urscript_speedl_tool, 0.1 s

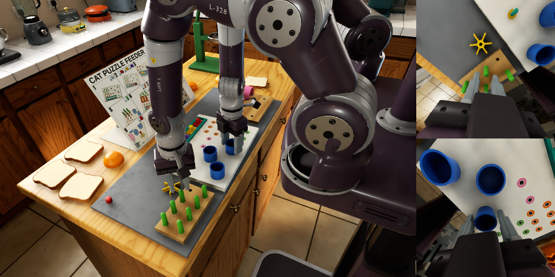R 45 584 677, 0 100 0, -61 0 79, 54. L -110 547 479, -1 100 0, 98 1 19, 28. Base. Camera 640, -4 63 77, 100 6 0

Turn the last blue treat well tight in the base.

speedl(in_tool([0.000, 0.000, 0.000, 0.00, 0.00, 0.00]), a=5) # right
rq_move(108) # right
speedl(in_tool([-0.001, 0.004, -0.002, 0.00, 0.00, 0.00]), a=5) # left
rq_move(178) # left
set_base([0.000, 0.000, 0.00])
